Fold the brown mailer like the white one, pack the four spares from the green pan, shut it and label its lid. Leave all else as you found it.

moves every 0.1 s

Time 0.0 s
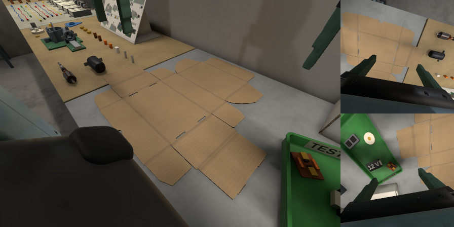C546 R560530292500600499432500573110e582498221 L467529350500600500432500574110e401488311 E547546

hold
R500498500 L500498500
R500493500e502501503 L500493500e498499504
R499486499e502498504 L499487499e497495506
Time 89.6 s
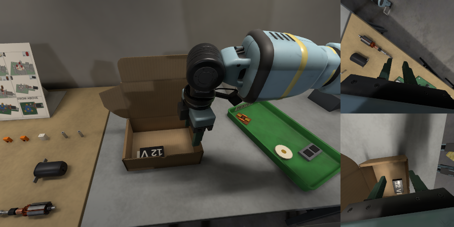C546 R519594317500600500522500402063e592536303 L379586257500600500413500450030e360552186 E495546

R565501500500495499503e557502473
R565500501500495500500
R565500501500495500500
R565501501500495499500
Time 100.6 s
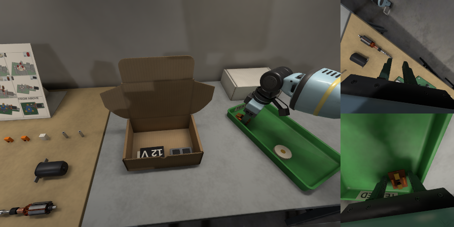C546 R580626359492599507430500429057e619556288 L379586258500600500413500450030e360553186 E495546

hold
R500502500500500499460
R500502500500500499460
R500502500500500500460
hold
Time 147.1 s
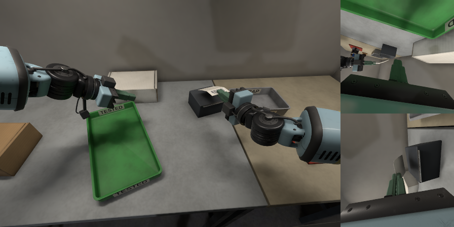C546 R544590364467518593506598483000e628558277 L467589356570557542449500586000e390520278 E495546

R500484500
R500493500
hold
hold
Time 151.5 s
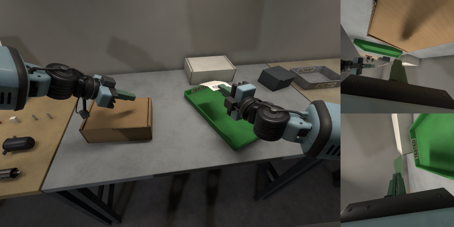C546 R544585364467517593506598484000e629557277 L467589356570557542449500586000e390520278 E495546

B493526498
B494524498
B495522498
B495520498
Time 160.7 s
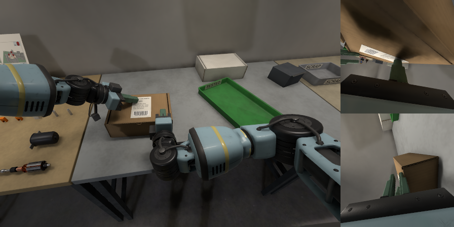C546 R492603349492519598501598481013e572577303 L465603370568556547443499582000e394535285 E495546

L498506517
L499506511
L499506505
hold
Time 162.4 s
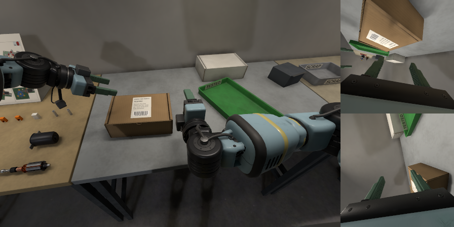C546 R513584343492521597502598479071e593566301 L446584365567557547443500582070e383523273 E495546

Le498502499
hold
hold
hold
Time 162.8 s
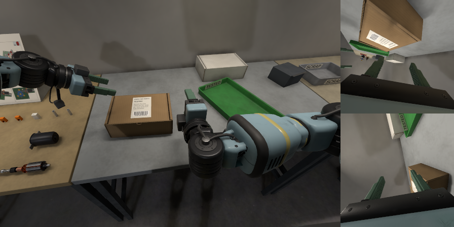C546 R513584343492521597502598479071e594566301 L445584364567557547443500582070e382524272 E495546

R500500500
L500501500
hold
hold
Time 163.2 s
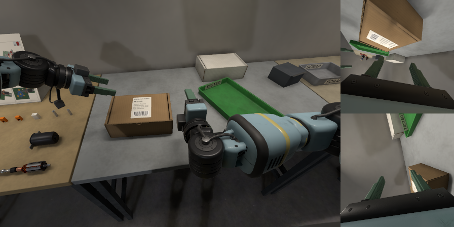C546 R513584343492521597502598479071e594566301 L445584364567557547443500582070e382524272 E495546

hold
hold
hold
hold
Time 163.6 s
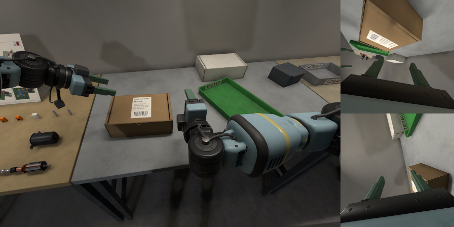C546 R513584343492521597502598479071e594566301 L445584364567557547443500582070e382524272 E495546

done
